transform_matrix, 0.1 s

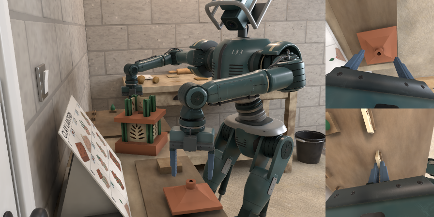R 283 -532 61, 1 -1 -100, -91 42 -1, 5. L 589 351 104, 1 0 -100, -68 73 -1, 84. Base. Camera 1089 965 479, -54 -81 -24, -83 56 -3
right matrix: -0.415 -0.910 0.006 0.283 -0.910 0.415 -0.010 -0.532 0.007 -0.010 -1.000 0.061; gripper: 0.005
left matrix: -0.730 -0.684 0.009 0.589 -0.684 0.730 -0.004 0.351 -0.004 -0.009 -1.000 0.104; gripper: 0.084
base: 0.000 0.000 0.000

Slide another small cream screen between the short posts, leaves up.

right matrix: -0.415 -0.910 0.008 0.283 -0.910 0.415 -0.010 -0.532 0.006 -0.011 -1.000 0.074; gripper: 0.003
